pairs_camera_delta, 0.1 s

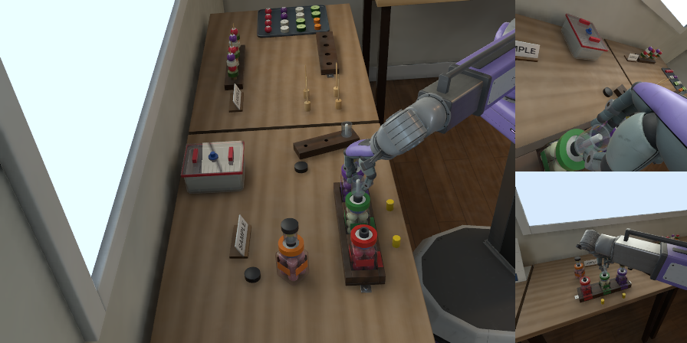R 234 22 1350, 9 76 64, -57 -49 66, 24, tips 16 27 122, 24 66 123, 6 66 123, -8 29 64, -17 31 56. Base. Camera 1071, -9 -77 -64

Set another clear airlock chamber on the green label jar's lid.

position x=+0 y=+4 z=+4 grip=-15 thumb thumb_x=+2 thumb_y=+18 thumb_z=-6 index index_x=-1 index_y=-11 index_z=-2 middle middle_x=+0 middle_y=-9 middle_z=-3 ring ring_x=+0 ring_y=+0 ring_z=-2 little little_x=+0 little_y=+0 little_z=+1
